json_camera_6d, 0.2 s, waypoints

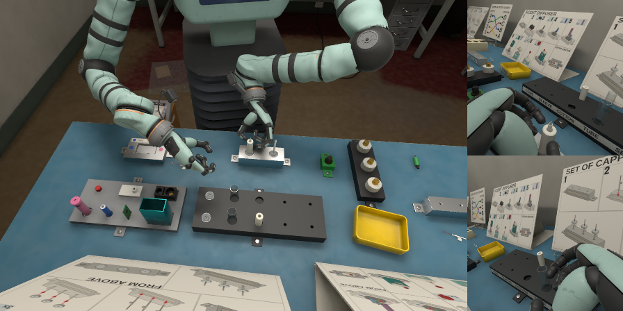R -45 8 627, 81 18 55, 22 78 -58, 18, tips 13 18 91, 14 61 91, 5 37 63. L 42 -27 697, -44 89 8, -83 -44 33, 16, tips 14 -20 90, 14 -60 92, 5 -36 62. Camera 618, -1 -59 -81
{"right": {"position": [-0.045, 0.008, 0.627], "rotation": [0.537, -0.596, -0.597, 0.220, 0.783, -0.582], "gripper": 0.018, "thumb": [0.013, 0.018, 0.091], "index": [0.014, 0.061, 0.091], "middle": [0.005, 0.037, 0.063]}, "left": {"position": [0.042, -0.027, 0.697], "rotation": [-0.331, -0.075, -0.941, -0.834, -0.444, 0.328], "gripper": 0.016, "thumb": [0.014, -0.020, 0.090], "index": [0.014, -0.060, 0.092], "middle": [0.005, -0.036, 0.062]}}

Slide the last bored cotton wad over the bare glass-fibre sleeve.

{"right": {"position": [-0.045, 0.007, 0.627], "rotation": [0.538, -0.596, -0.597, 0.220, 0.783, -0.582], "gripper": 0.018, "thumb": [0.014, 0.018, 0.091], "index": [0.014, 0.061, 0.091], "middle": [0.005, 0.036, 0.062]}, "left": {"position": [0.049, -0.039, 0.681], "rotation": [-0.346, -0.082, -0.935, -0.817, -0.464, 0.343], "gripper": 0.016, "thumb": [0.014, -0.019, 0.091], "index": [0.014, -0.060, 0.092], "middle": [0.005, -0.036, 0.062]}}
